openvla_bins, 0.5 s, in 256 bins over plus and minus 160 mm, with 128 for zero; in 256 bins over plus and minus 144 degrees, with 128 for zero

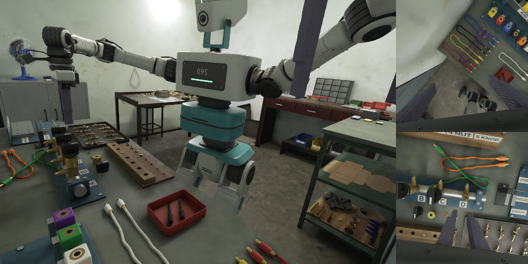R -451 -43 703, -8 94 32, -66 -29 70, 24. L 205 -55 275, -8 95 32, -100 -7 -2, 128. Base. Camera 1195, 8 -94 -32

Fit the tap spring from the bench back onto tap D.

160 180 163 128 128 128 49 128 128 128 128 128 128 255 128 128 128
